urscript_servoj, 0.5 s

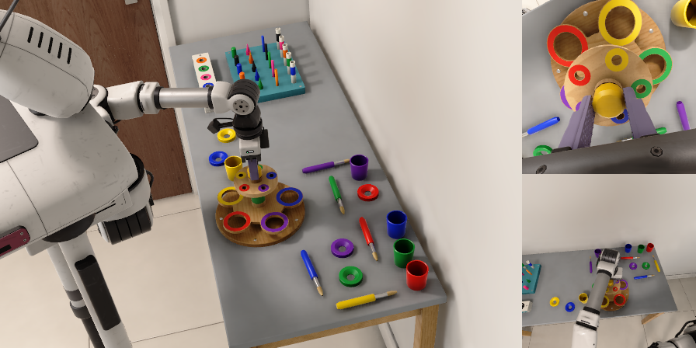R joints -80 92 85 125 86 93 168, 618 124 158, 1 0 -100, 53 85 1, 34. Torso joints 625. Base. Camera -9 -1046 1334, 36 65 -67, 83 -55 -10
servoj([-1.4044, 1.6043, 1.4868, 2.1732, 1.5020, 1.6197, 2.9266])
rq_move(176)
set_torso([0.625])
set_base([0.000, 0.000, 0.0000])

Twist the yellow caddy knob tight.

servoj([-1.4052, 1.6064, 1.4880, 2.1816, 1.5085, 1.6199, 2.9324])
rq_move(150)
